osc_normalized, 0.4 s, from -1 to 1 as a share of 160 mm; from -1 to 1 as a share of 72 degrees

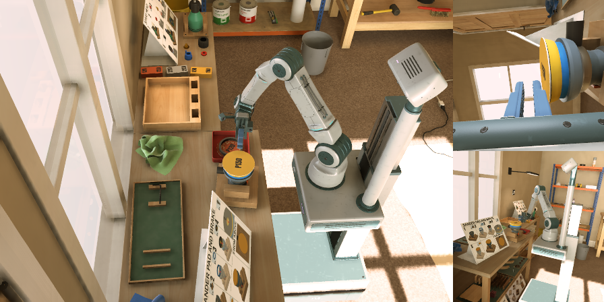R 413 -67 202, 15 99 -2, 0 -2 -100, 12. Base. Camera 578 1077 1530, -6 -64 -77, -100 7 2

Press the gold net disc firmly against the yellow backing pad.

[0.003, 0.025, 0.033, 0.000, 0.000, 0.000, 0.78, 0.000, 0.000, 0.000]
